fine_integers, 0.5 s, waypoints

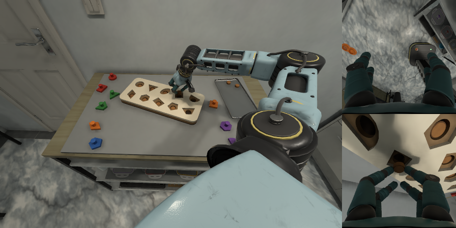R 484 -454 77, 36 -9 -93, 26 97 0, 20, tips 18 -17 131, 19 18 131, -19 10 129, -19 -11 129. L 382 421 247, 0 0 -100, 0 -100 0, 112, tips 19 66 131, 19 -66 131, -19 -66 131, -19 66 131. Base. Head -43 51. Camera 108 -52 546, 46 -43 -78, -68 -73 0
48447,-45397,7745,3610,27393,-653,1952,1826,-1749,13104,1857,1822,13118,-1857,1007,12939,-1857,-1062,12919,38162,42122,24653,31412,2,-28,11170,1855,6609,13105,1857,-6604,13106,-1857,-6603,13107,-1857,6614,13101,0,0,0,-7528,8919

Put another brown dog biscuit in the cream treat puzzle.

48407,-45413,6415,3604,27390,-650,2185,1825,-1966,13113,1857,2033,13122,-1857,1258,12939,-1857,-1312,12919,38182,42119,24643,31412,2,-14,11170,1855,6609,13105,1857,-6604,13106,-1857,-6603,13107,-1857,6614,13101,9,20,4,-7526,8919
